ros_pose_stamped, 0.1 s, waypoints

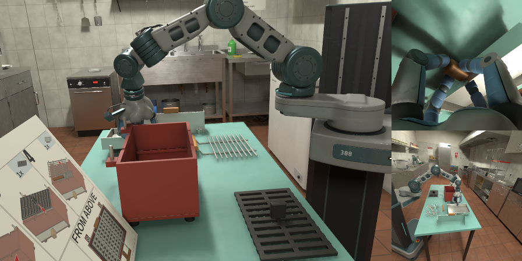R 222 -606 57, -21 -11 -97, -86 -46 23, 42, tips 0 -30 157, 18 0 155, 0 31 157, -18 0 155. Base. Camera 1006 -55 400, -86 -39 -31, -40 91 -4
pose: {position: {x: 0.2216, y: -0.6060, z: 0.0573}, orientation: {x: 0.851, y: -0.512, z: -0.061, w: 0.100}}
gripper: {position: 0.0421}
thumb: {thumb_x: 0.0000, thumb_y: -0.0300, thumb_z: 0.1571}
index: {index_x: 0.0184, index_y: 0.0000, index_z: 0.1547}
middle: {middle_x: 0.0000, middle_y: 0.0310, middle_z: 0.1575}
ring: {ring_x: -0.0183, ring_y: 0.0000, ring_z: 0.1552}
base: {forward: 0.0000, left: 0.0000, turn_left: 0.000}

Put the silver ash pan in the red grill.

pose: {position: {x: 0.2217, y: -0.6060, z: 0.0675}, orientation: {x: 0.850, y: -0.512, z: -0.064, w: 0.105}}
gripper: {position: 0.0276}
thumb: {thumb_x: 0.0000, thumb_y: 0.0009, thumb_z: 0.1412}
index: {index_x: -0.0106, index_y: 0.0000, index_z: 0.1338}
middle: {middle_x: 0.0000, middle_y: -0.0125, middle_z: 0.1310}
ring: {ring_x: 0.0117, ring_y: 0.0000, ring_z: 0.1332}
base: {forward: 0.0005, left: 0.0000, turn_left: 0.000}
